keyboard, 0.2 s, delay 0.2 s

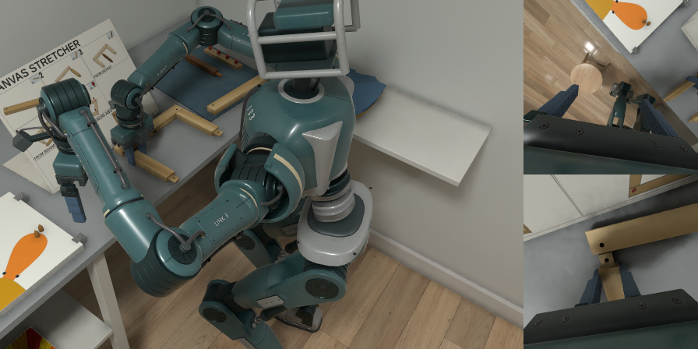R -288 959 1016, 1 100 0, 57 0 82, 31. L -281 700 641, 0 100 0, 6 0 100, 110. Base. Camera 1772, 4 70 71, 100 -6 0

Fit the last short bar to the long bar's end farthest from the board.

R> a6 w4 x30
